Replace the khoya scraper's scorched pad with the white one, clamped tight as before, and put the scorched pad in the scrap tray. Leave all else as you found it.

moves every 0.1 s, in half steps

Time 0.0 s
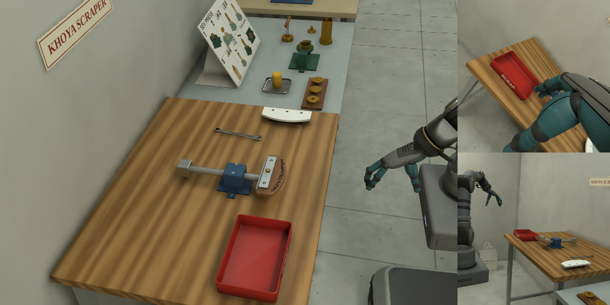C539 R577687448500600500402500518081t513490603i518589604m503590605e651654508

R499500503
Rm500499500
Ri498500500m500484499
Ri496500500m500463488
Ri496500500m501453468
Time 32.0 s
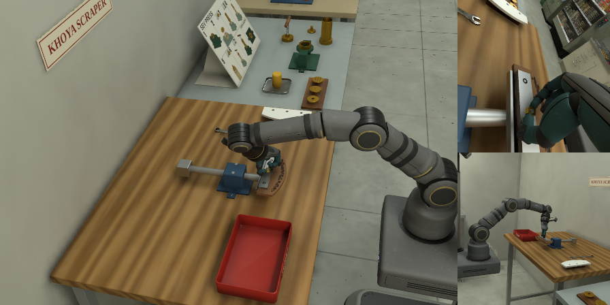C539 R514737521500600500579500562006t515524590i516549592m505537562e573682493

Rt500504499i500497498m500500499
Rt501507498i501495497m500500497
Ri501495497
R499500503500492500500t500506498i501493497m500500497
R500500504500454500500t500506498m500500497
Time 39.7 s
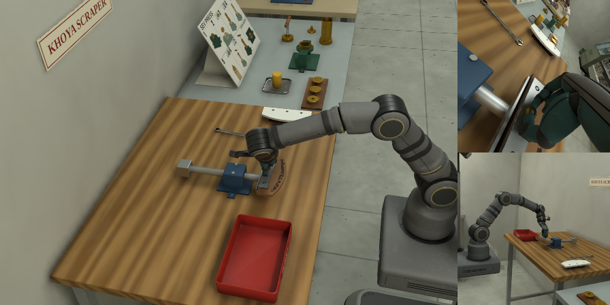C539 R514737521500600500527500596003t515526590i515548591m506537555e585670491

R498500505500360500500m500500498
R497500504500360500500
R497500504498364501500
R497500502498378501500m500501499
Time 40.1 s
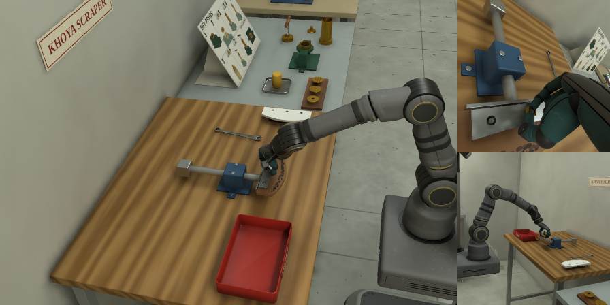C539 R514737522501600500455500589003t515527590i515548591m506537554e602662492

R498500501498394501500
R498500501498406501500
R497498504500410500500
R497498504498412501500e503502533
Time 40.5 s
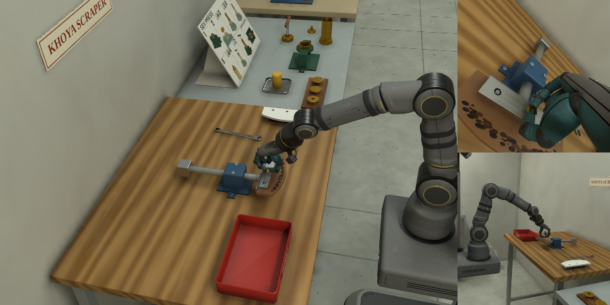C539 R513737521501600500408501538003t515528590i515548591m506538553e608661494

R497500502498410501500
R497500502497396502500
R495498498497380502500
R496498497497366502500
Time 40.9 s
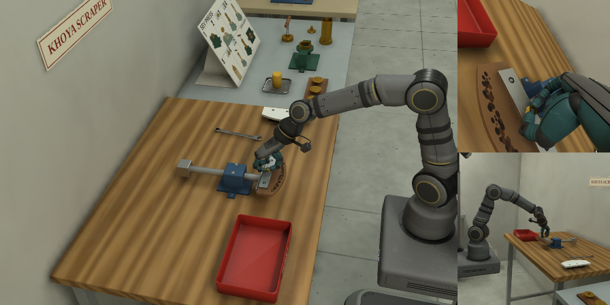C539 R513738521501600501402502479003t515528590i515548591m506538553e605662503

R496498497497360502500
R499498498497358502500
R499498498496360500500
R501498497497360499500
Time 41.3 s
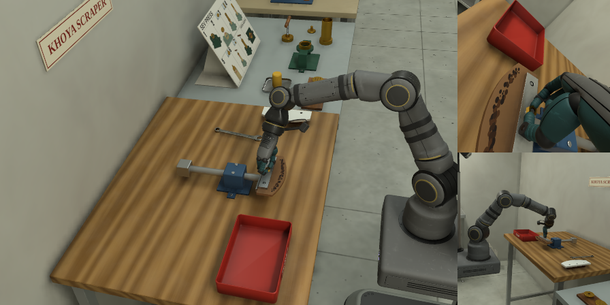C539 R513737521500600501441501419003t515527590i515548591m506538553e595672518

R502498499497364499500
R502498499499398498500
R503498501499444498500
hold
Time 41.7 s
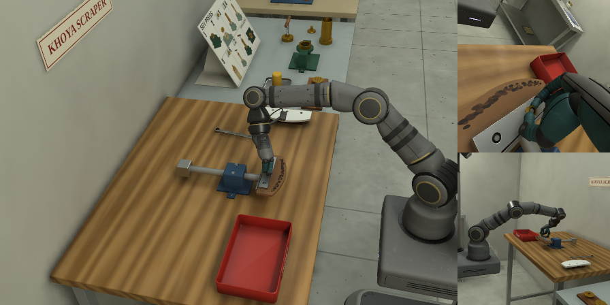C539 R513737520499600500510500400003t515527590i515548591m506538553e581686522

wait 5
R500496500
hold
hold
Rt500505498i501494497
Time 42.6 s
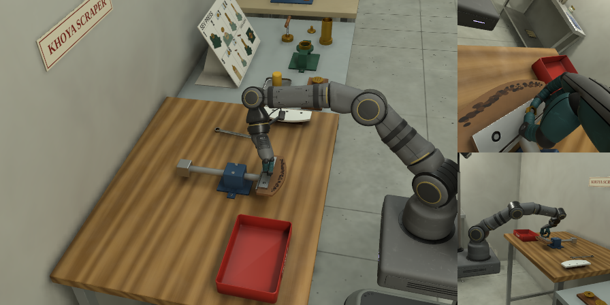C539 R513737520500600500514500401003t515527590i515548592m506538553e581686522

R501496502500506500500t500502499i500497499
R500494504500516500500t500499500i500501500
R500492504500552500500t500499500
R500494504500592500500t500498500i500501499
